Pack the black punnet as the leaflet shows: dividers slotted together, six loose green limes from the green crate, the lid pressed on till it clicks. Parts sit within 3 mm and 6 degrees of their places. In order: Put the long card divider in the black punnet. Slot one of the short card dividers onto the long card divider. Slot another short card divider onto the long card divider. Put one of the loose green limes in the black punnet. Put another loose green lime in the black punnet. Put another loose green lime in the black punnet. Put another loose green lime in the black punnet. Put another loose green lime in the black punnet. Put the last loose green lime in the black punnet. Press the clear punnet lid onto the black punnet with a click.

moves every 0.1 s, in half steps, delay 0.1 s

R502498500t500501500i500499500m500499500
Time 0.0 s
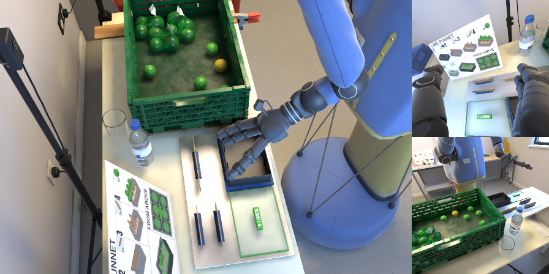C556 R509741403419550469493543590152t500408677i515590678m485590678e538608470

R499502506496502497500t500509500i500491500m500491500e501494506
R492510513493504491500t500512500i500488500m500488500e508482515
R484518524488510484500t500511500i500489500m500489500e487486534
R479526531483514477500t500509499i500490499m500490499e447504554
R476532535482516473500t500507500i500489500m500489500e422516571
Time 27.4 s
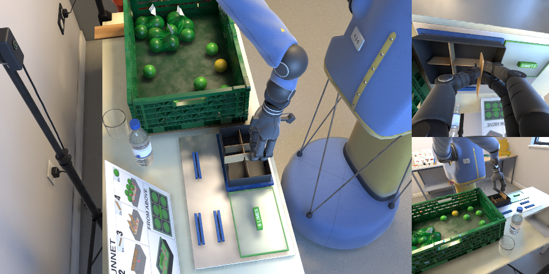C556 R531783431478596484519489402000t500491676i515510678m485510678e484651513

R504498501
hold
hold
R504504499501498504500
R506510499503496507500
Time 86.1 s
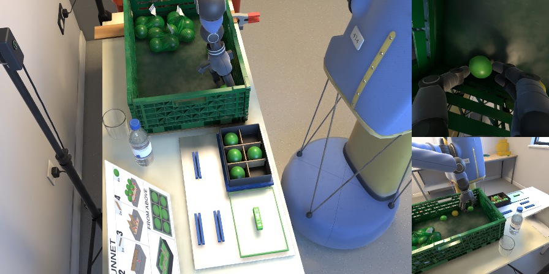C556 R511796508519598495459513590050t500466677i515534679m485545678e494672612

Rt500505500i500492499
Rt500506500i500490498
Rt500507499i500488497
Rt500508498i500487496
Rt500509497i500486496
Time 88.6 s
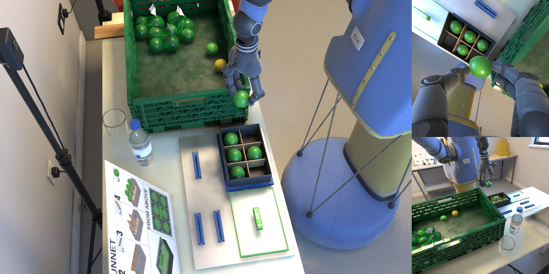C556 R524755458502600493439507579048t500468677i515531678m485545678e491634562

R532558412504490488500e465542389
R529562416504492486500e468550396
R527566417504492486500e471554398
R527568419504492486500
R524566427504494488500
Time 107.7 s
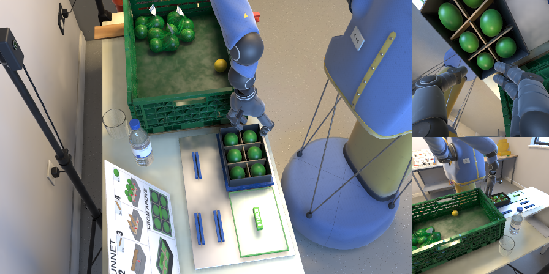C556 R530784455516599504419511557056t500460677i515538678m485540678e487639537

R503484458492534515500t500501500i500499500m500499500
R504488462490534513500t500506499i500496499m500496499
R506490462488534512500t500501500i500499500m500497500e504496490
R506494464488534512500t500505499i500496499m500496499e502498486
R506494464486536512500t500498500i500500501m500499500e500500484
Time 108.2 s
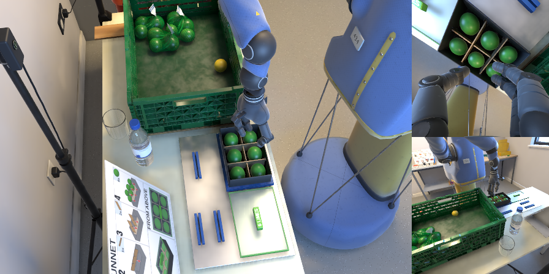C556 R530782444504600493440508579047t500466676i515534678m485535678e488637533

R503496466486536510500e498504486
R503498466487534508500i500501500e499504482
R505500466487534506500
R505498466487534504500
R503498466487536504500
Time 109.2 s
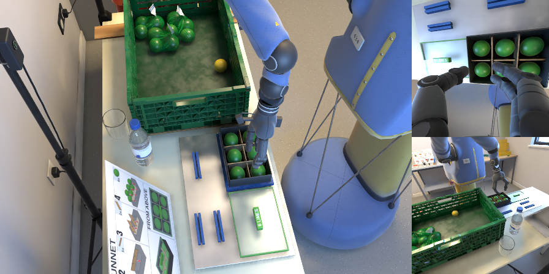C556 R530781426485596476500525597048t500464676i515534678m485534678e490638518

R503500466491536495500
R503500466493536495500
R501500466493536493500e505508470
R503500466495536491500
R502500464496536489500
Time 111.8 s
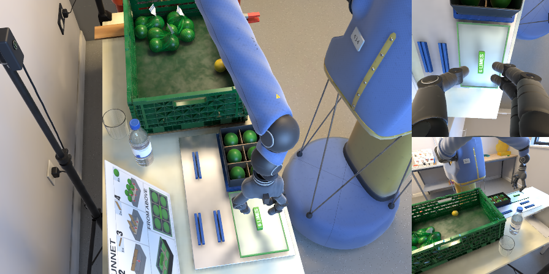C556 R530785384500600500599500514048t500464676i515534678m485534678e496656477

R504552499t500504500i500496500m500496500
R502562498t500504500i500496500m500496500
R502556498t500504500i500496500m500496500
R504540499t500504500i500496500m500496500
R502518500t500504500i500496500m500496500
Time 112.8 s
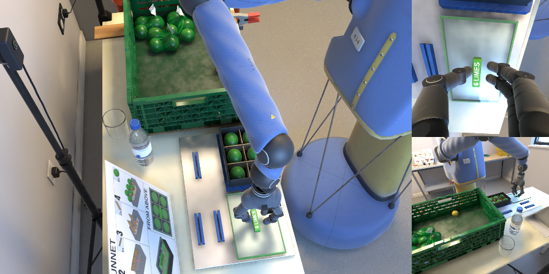C556 R530801383500600500599500514029t500471676i515522678m485523678e494666473

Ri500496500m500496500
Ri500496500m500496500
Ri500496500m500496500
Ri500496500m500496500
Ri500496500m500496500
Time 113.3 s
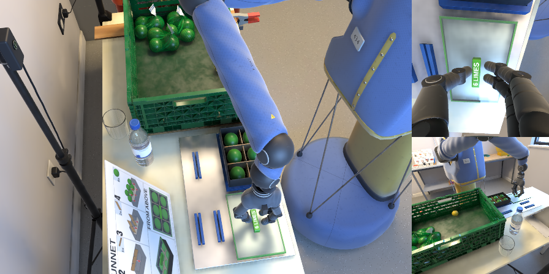C556 R530801383500600500599500514023t500471676i515516678m485517678e494666473

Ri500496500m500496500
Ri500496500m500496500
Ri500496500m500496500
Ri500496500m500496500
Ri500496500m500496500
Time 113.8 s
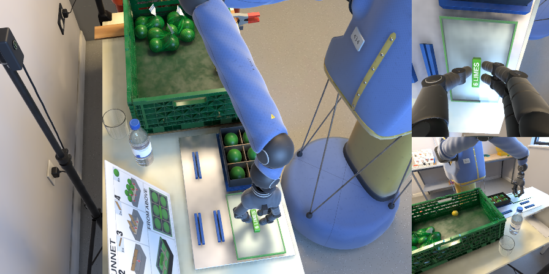C556 R530801383500600500599500514018t500471676i515511678m485511678e494666473

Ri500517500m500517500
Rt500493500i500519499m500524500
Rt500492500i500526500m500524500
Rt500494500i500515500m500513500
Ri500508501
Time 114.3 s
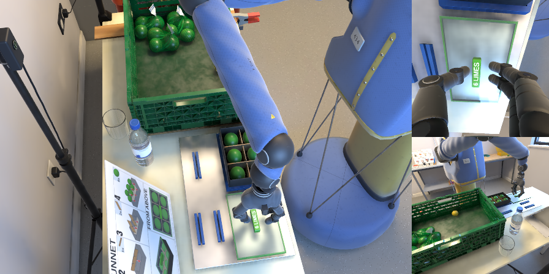C556 R530801383500600500599500514044t500464676i515530678m485532678e494666473

hold
R502490500
R502476500e504484503
R500458498e507472505
R495440493e509464509
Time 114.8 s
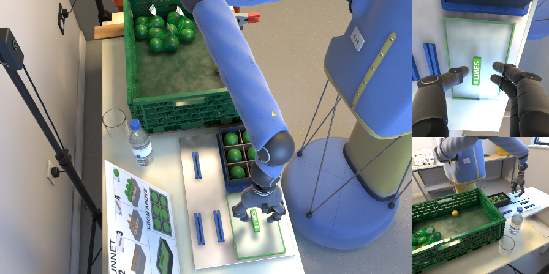C556 R530798383500600500599500514048t500464676i515535678m485534678e494664474

R491434491
R493446491
R497468495
R500486498
hold
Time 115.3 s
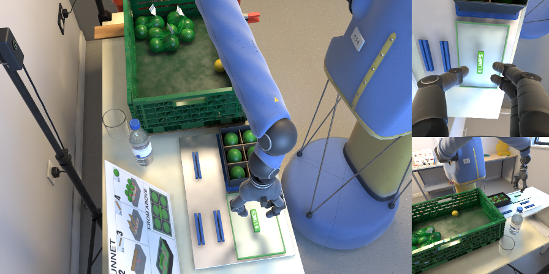C556 R528785382500600500599500514048t500464676i515535678m485534678e496656476

hold
R502516498t500505500i500495500m500495500
R502534498
R500552500i500494500m500495500
R500558500t500505500i500494500m500495500
R502552500t500505500i500494500m500495500e494536487
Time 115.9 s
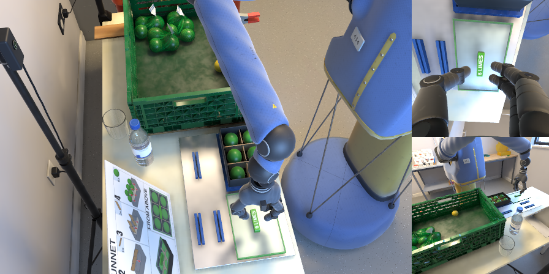C556 R528792382500600500599500514040t500468676i515531678m485530678e495661475

R502538500i500494500m500495500e498524490
R502520500t500504500i500494500m500495500
Rt500504500i500494500m500495500
Rt500504500i500495500m500495500
Rt500504500i500494500m500495500
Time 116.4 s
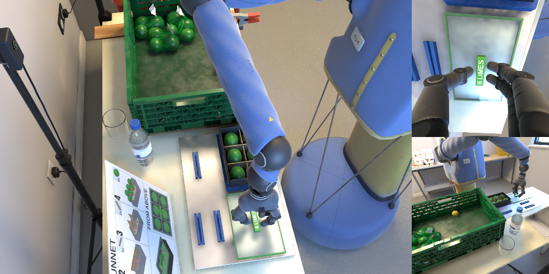C556 R528801382500600500599500514026t500474676i515522678m485523678e495666472

Rt500504500i500494500m500495500
Rt500504500i500494500m500495500
Rt500504500i500500499m500495500
Rt500499500i500498499m500499500
Rt500510496i500490496m500492497
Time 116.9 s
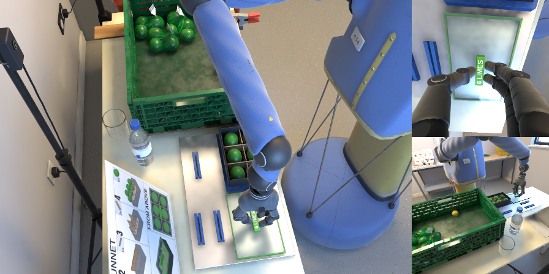C556 R528801382500600500599500514015t500479677i515518679m485517679e495666473

Rt500520491i500481493m500484493
Rt500529486i500476490m500478490
hold
R502494498
R502482498
R503466496
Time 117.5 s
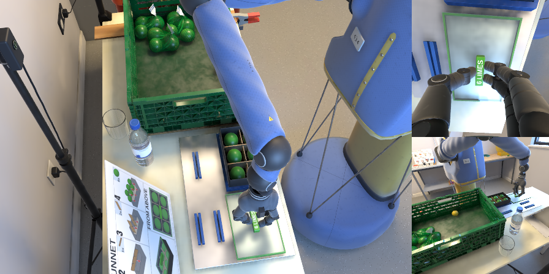C556 R528801382500600500599500514012t500481676i515515678m485515678e495666473

R503444494
R501428492
R500422500e510452516
R500430516e504456527
R498458552e484472550
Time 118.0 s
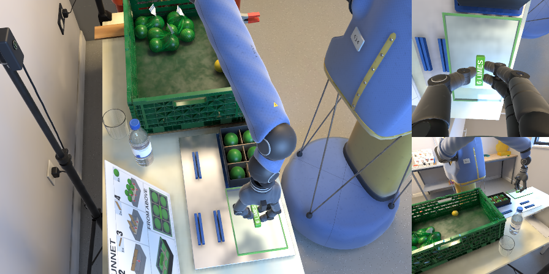C556 R528786381500600500599500514012t500481676i515515678m485515678e497657475

R497488587e469488572
R492500606e462494585
R491502608e464496590
R492500604e468496588
R494500604e472496589
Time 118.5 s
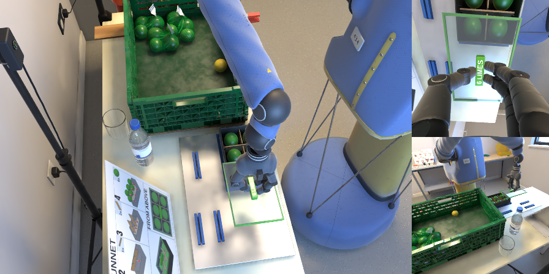C556 R526781402499600499599501514011t500481676i515515678m485515678e490651494

R494500602e476498589
R492500600e481498586
R493502594e483500582
R495500582e486500575
R497500560e491502557
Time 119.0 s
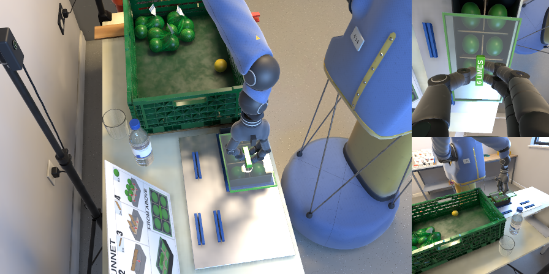C556 R524782429499600499599501514011t500481676i515515678m485515678e484650518

R498498538e494502538
R501498516e498500516
Re497502506
hold
R502498500
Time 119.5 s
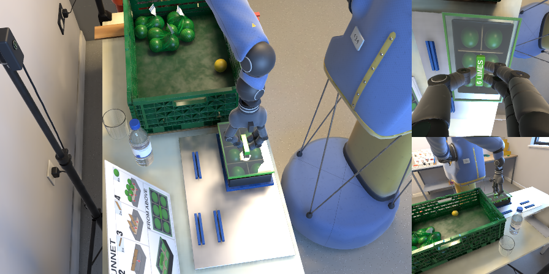C556 R523782439500600499599500514011t500481676i515515678m485515678e483649527

R502498500
hold
R502502498502500498500
R502510498
R504516501502500498500
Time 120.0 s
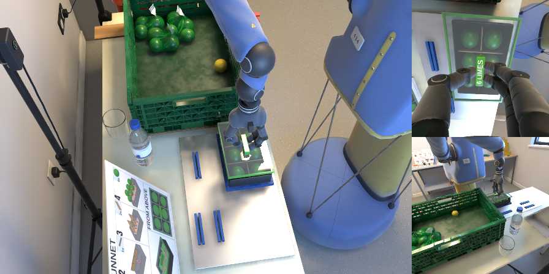C556 R523783439500600500599500514011t500481676i515515678m485515678e482650527

R504516501
R502514500
R502514498
R502514498
R502514498
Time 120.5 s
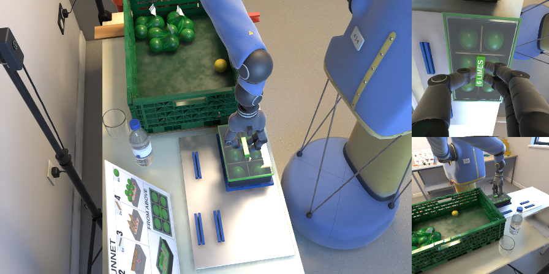C556 R523788439501600501599499514011t500481676i515515678m485515677e481654525

R502512500
R502516500
R502520500
hold
hold
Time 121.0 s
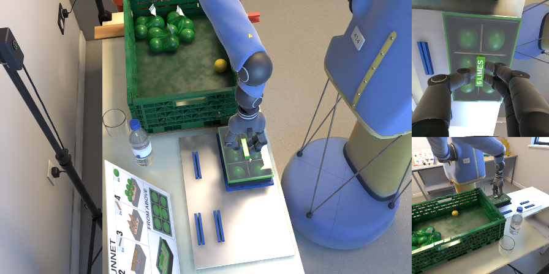C556 R523789439501600501599499514011t500482675i515515678m485515677e481655525

R502512500
R502506500
R502498500e499500506
R502492500e501494508
R502488500e501492508
R502484500e501492508
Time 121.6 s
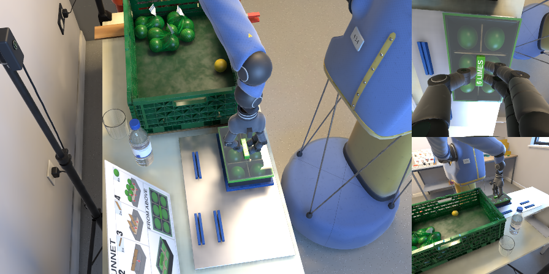C556 R523788439501600501599498514011t500481676i515515678m485516678e481654525

R504484499e501492508
Re499498506
R502494498500500500500
hold
hold
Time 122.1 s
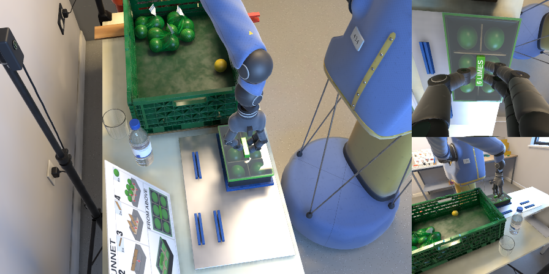C556 R523787439501600501599499514011t500481676i515515678m485516678e481653526

hold
R504498499
R502502498
R502506500
R502504500
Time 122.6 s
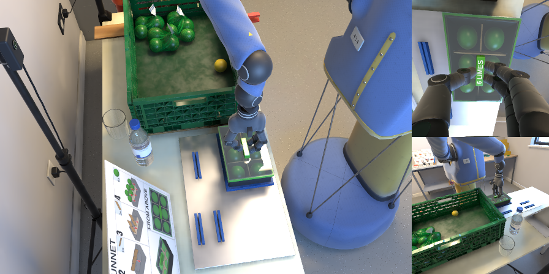C556 R523788439501600501599498514011t500481676i515515678m485516678e481654525

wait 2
R502500498t500521491i500482493m500484494
Rt500507497i500494498m500494498
Rt500499500i500501500m500501500
Rt500498500i500502500m500502500
Rt500497500i500503500m500503500
Rt500496500i500504500m500504500
Rt500486500i500516500m500514500
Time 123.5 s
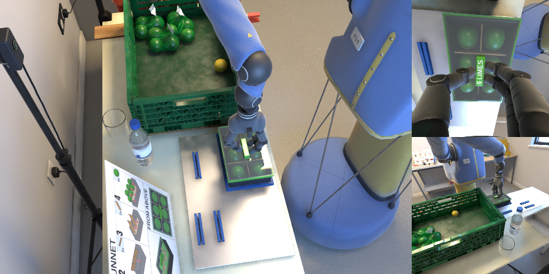C556 R523789439501600501599498514017t500478676i515518678m485518678e481655525

Rt500475500i500525499m500521500
Rt500472500i500529499m500522500
Rt500476500i500522499m500518500
Rt500485499i500505500m500513499
Rt500500501i500496500m500506500
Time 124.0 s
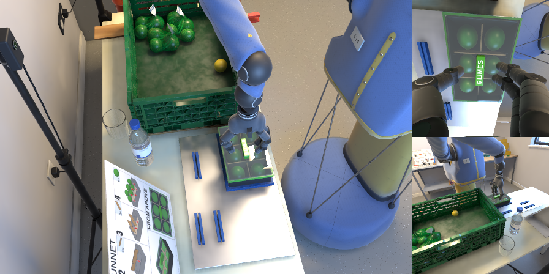C556 R523789439501600501599499514070t500450676i515546677m485540678e481655525

Rt500510501i500495501m500499501
Rt500513501i500495501m500496501
Rt500505500m500495500
Rt500505500
Rt500507499i500494499m500494499
